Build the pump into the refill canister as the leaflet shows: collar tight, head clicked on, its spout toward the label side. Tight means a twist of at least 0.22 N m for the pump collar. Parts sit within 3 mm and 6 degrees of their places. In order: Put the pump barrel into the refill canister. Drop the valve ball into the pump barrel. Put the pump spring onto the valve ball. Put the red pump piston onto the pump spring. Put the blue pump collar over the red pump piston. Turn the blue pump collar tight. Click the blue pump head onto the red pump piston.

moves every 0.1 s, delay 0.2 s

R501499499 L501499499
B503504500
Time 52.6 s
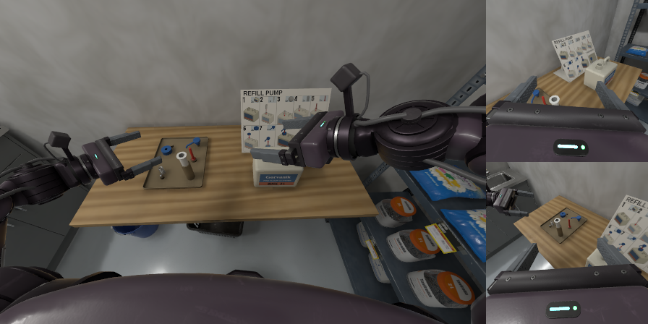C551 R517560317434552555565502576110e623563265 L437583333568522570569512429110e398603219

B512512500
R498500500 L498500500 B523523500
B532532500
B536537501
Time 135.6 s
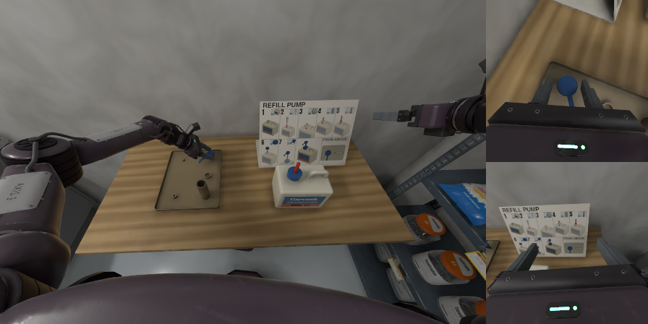C551 R607567346490557581599500511110e630533216 L465649383560577521533500406052e404563300

L499499498500500500460
L499499498500500500490
L499499499500500500490
L499497499500500500490
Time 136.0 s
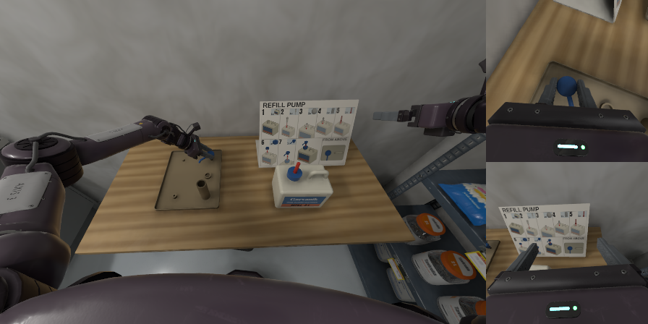C551 R607567346490557581599500511110e630533216 L465649383560577521533500406036e404563300

L499487499500499500500
L501475498500498499500
L510467493500493500500
L522465488500488500500
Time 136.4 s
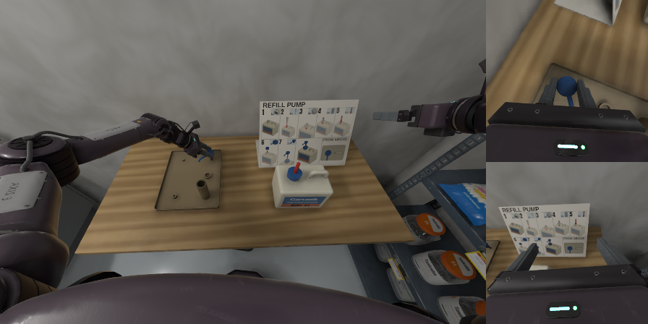C551 R607567346490557581599500511110e630533216 L465646383560577522534500406036e403561300

L532469482499487500500
L538474479499487500500
L540477478499487500500
L540478476499488500500e505495505
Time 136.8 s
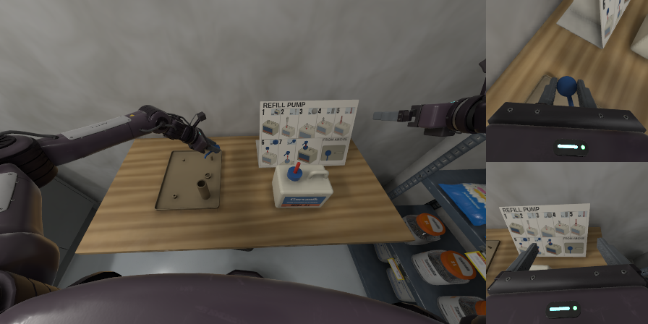C551 R607567346491557581599500511110e630533216 L476632378556577531550499413036e397557296

L539477475500488501500e509493509
L537477474500487501500e513494512
L537477473499487500500
L537477472499487500500
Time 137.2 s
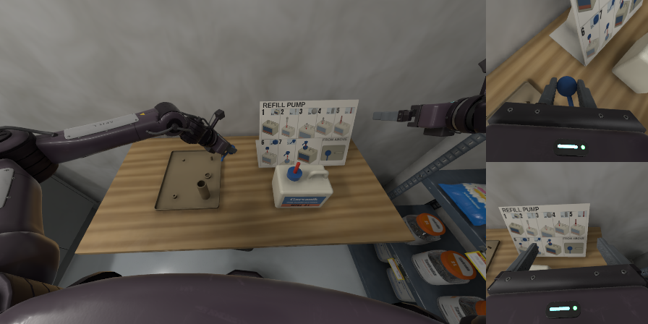C551 R607567346490557581599500511110e630533216 L493622367548578541566499425036e398555297

L536478471499487500500
L535478471499487500500
L534478470499487501500
L534478469499488501500e552481522
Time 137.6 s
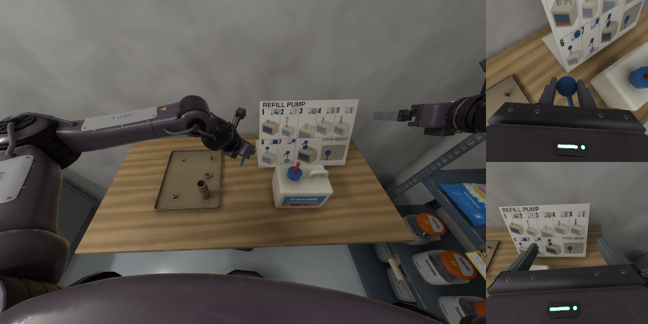C551 R607566346491557581599500511110e630533216 L510612355539578549579498439036e407552304

L534478468499488500500e558466517
L533478467499487500500e562452509
L531478467499487501500e564449500
L528480469499488501500e561451490
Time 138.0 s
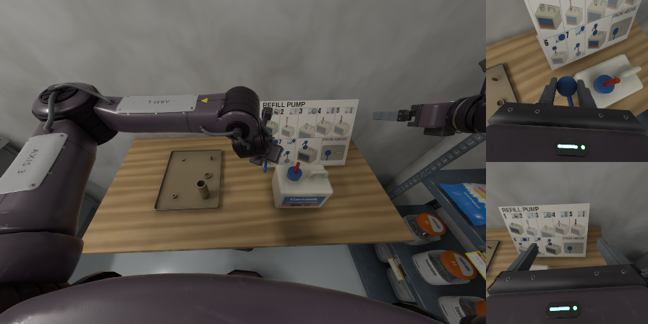C551 R607567346491557581599500511110e630533216 L525602341529579554589498455036e429543312

L521484474500490500500e547460486
L513489482500493500500e532473487
L505494491e516487492
L500498497499499499500
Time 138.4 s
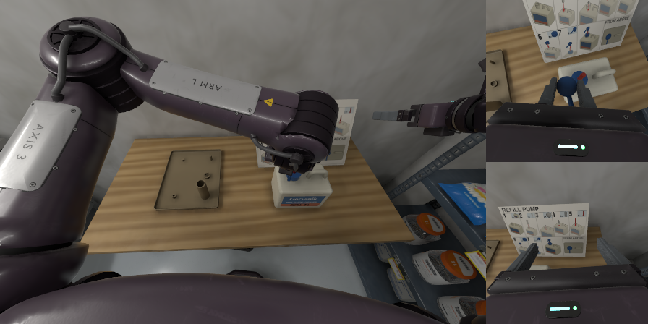C551 R606567346491557581599500511110e629534217 L536595330519579558595499470036e453522310

hold
hold
L507500503503500499500e510495496
L515501507506501499500e518488491
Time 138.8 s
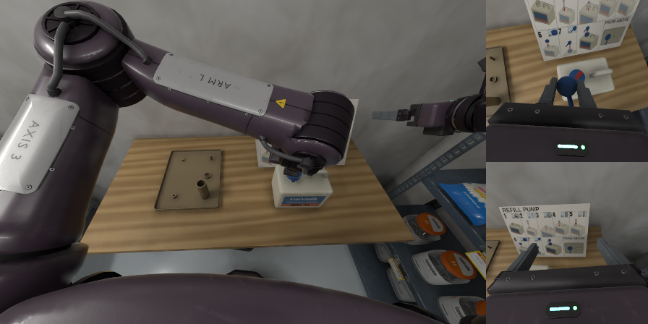C551 R606566346490557581599500511110e630534217 L537594328518580557596498472036e457518307

L520503511508501498500e524485487
L521504513508501497500e524492489
L515506511506501498500
L507508506504501499500
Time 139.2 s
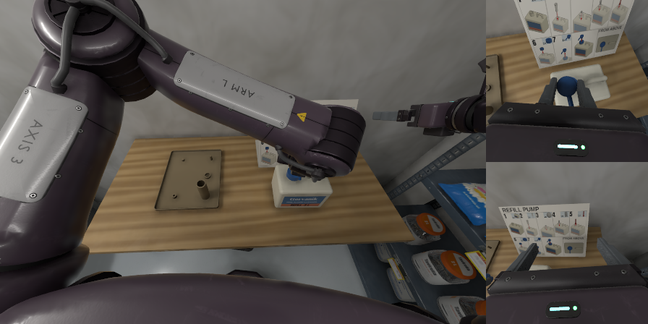C551 R607567346490557581599500511110e630534217 L544596333520574564596499471036e464514304

L501507501502500499500
L499504499
L499503498
L499502499
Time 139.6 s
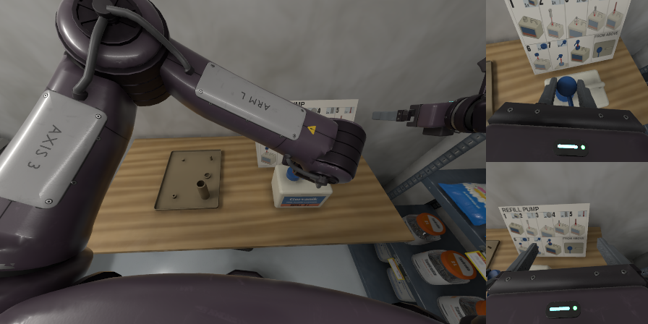C551 R606567346490557581599500511110e630534216 L548599335521570568596499471036e469515302

L499502499
L499503500
hold
hold
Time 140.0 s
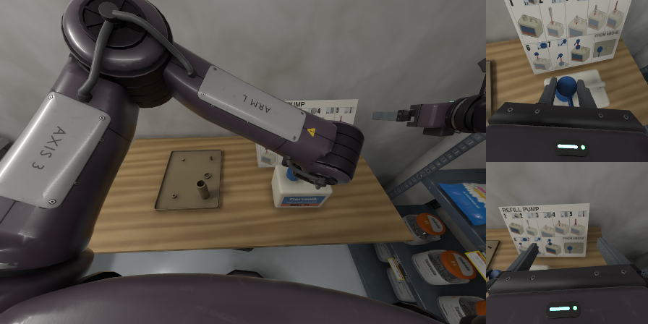C551 R606567346490557581599500511110e630534217 L548600335522570568596499471036e469516303

hold
L499502499496500501500
L499504500492500502500
L499505501491500503500
L499506501491501503500
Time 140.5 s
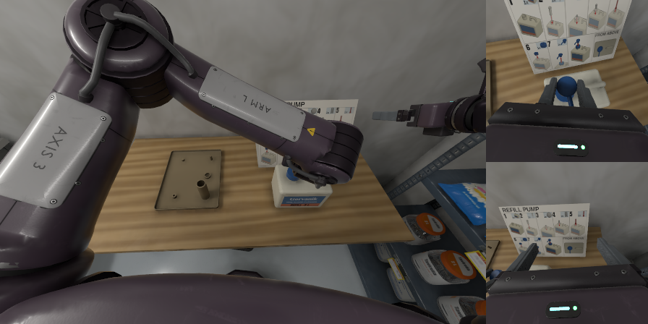C551 R606567346490557581599500511110e630534217 L548600336521572566596499471036e469516303

L499507500
L498509499
L498511498
L498513499
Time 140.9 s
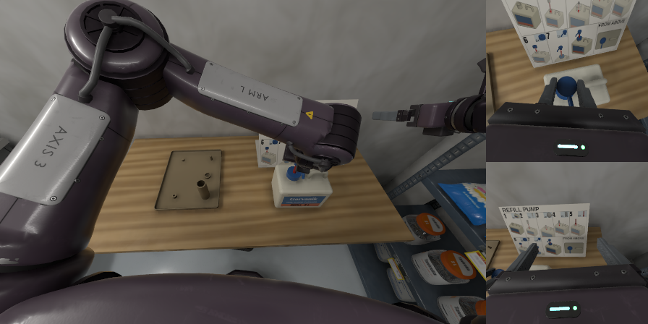C551 R606567346490557581599500511110e630534217 L548602336519579558596499470036e468518305

L499510500
L498509499498500501500
hold
hold
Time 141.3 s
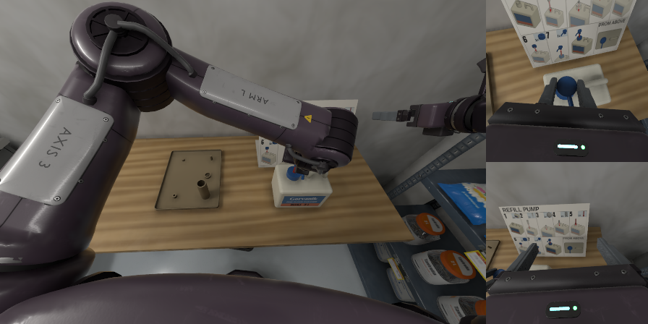C551 R607567347491557581599500511110e630534218 L549603337519578559596499471036e468519305

L498504499
L498498498
L498493499
L498488499
L498488498
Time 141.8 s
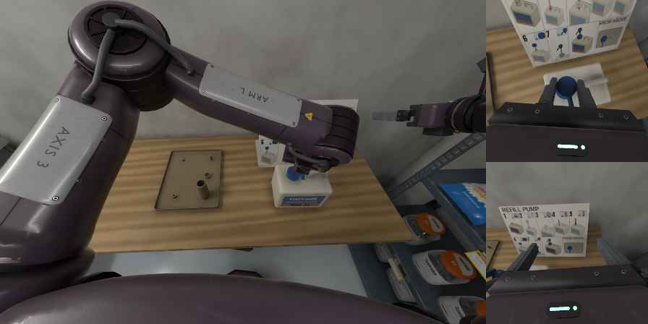C551 R607567346490557581599500511110e630534217 L548602336519580558596499470036e468518305

L499491498
L499495499
hold
hold
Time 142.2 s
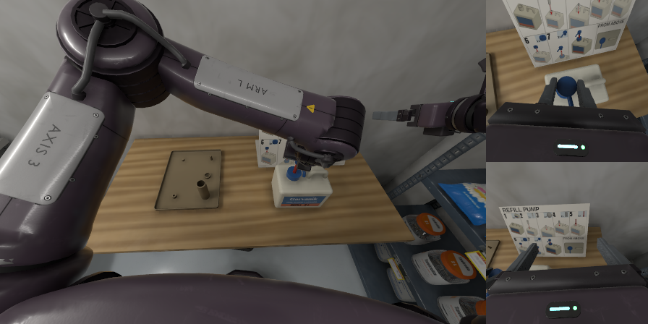C551 R606566346490557581599500511110e630534217 L548599336519580557596499470036e467517304

hold
L498503498
L498507498
L499510498
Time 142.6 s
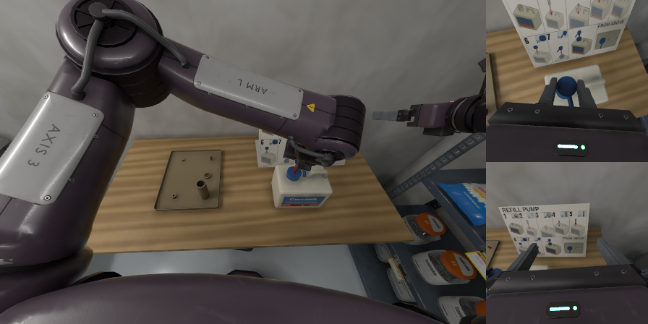C551 R606567346490557581599500511110e630534216 L548599336519580557596499471036e467516304

L499508499
L499505499
hold
hold
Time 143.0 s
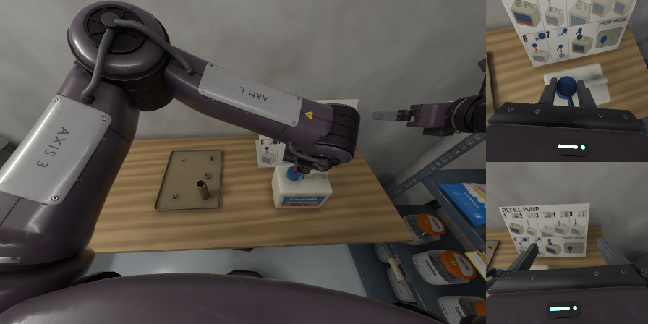C551 R606567346490557581599500511110e630534216 L548603336519580558596499471036e468518305

hold
L498500499500500500524
hold
hold
hold
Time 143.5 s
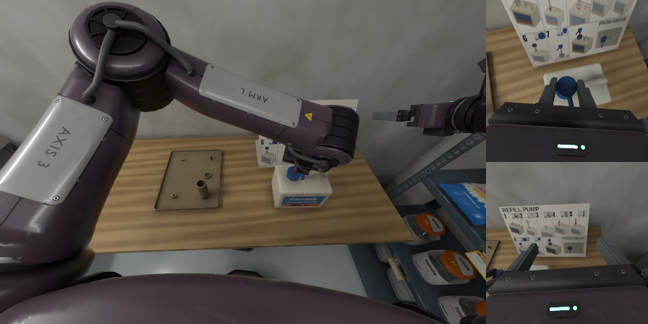C551 R606567346490557581599500511110e630534217 L548603336519579558596499470036e468519305

L499499499
hold
L499497498
L498489498
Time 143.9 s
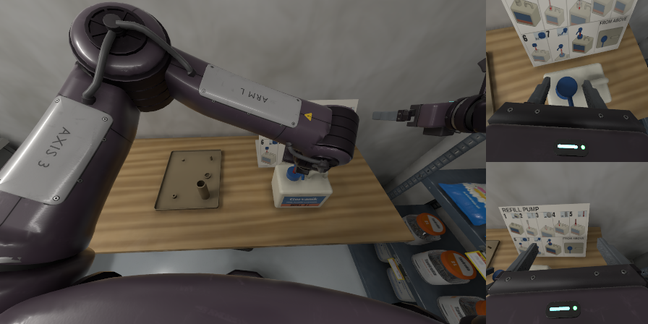C551 R606567346490557581599500511110e630534216 L548603336519579558596499470060e468519305

L497481497e497489496
L494476491502503499500e491485495
L491475484505506498500
L487479478507509497500
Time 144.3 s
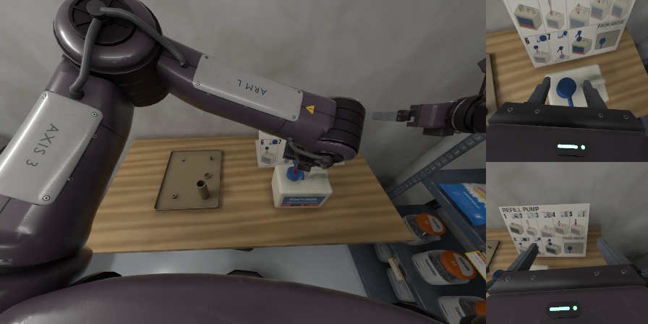C551 R606567346490557581599500511110e630534216 L547598335519579558595499470060e467516304

L484483473509511496500
L484487472509511496500
L485488474508510497500
L489491480506507498500
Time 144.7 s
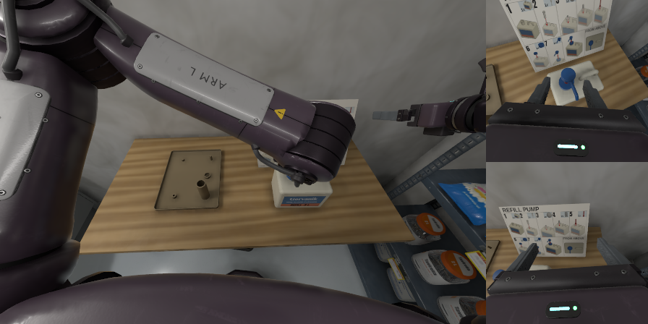C551 R606566346490557581599500511110e630534217 L542589325532571563590498456060e457509303

L493494486504505499500
L496497492
hold
L498499499500500500500
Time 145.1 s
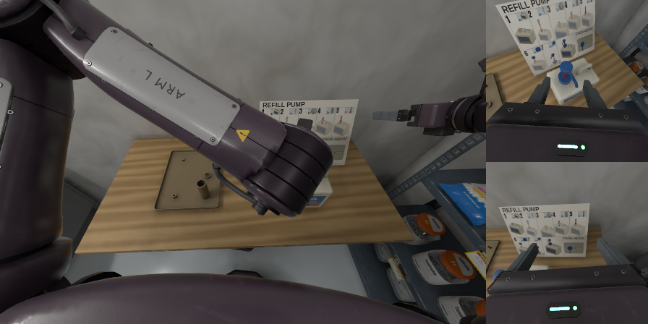C551 R607567346490557581599500511110e630534217 L538586318540565565585500447060e452506301

hold
hold
hold
hold
L499500499
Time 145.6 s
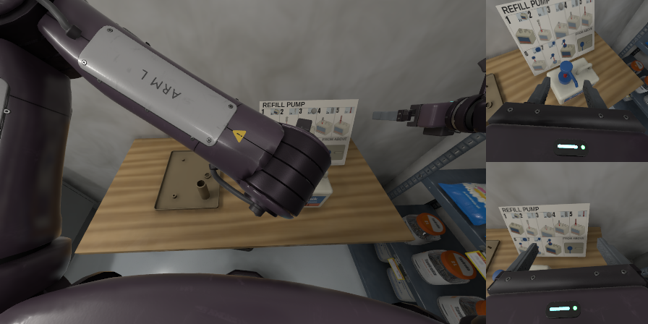C551 R607567346490557581599500511110e630534217 L538585318540565565585500447060e451506301

hold
hold
hold
hold
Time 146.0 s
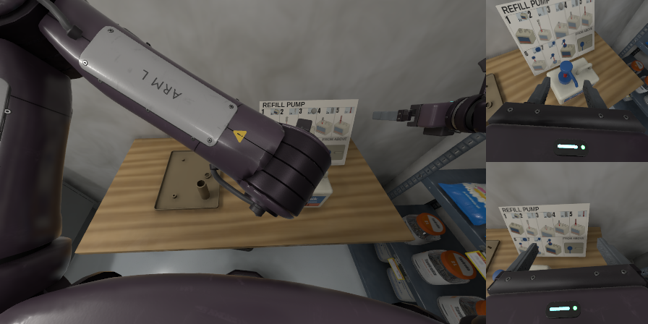C551 R607567346490557581599500511110e630534217 L538586318540565565585500447060e451506301

hold
hold
hold
hold
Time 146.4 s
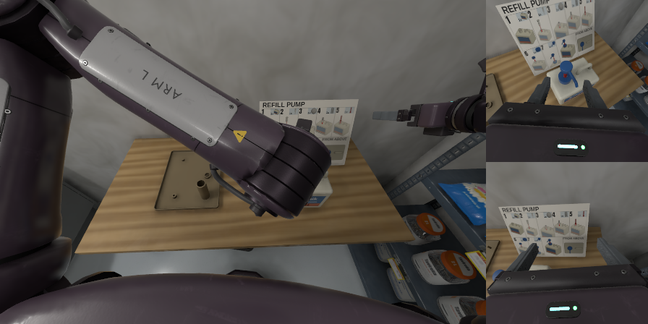C551 R607567346490557581599500511110e630534217 L538586318540565565585500447060e451506301

done
